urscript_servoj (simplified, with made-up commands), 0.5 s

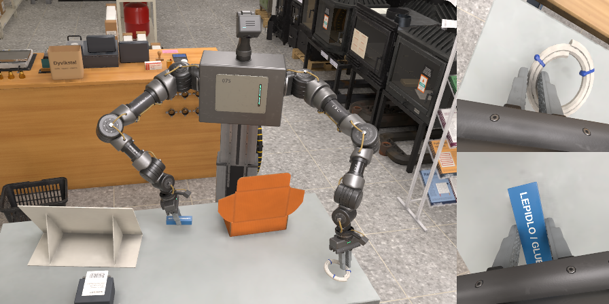R joints 67 45 -119 108 -36 -18 -134, 361 -238 875, -2 29 -96, 100 10 0, 34. L joints 76 39 -118 69 -44 -13 -28, 606 434 909, 25 14 -96, 49 -87 0, 16. Torso joints 929. Base. Camera 1885 6 2162, -85 -2 -52, -5 100 4
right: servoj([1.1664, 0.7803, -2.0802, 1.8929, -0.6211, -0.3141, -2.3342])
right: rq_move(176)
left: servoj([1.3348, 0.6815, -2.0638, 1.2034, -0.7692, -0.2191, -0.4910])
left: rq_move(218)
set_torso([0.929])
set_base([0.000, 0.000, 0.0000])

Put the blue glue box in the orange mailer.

right: servoj([1.2427, 0.8180, -2.0617, 1.9992, -0.7030, -0.3178, -2.2584])
right: rq_move(188)
left: servoj([1.3353, 0.6830, -2.0636, 1.2062, -0.7689, -0.2204, -0.4906])
left: rq_move(232)
set_base([0.000, 0.000, -0.0005])
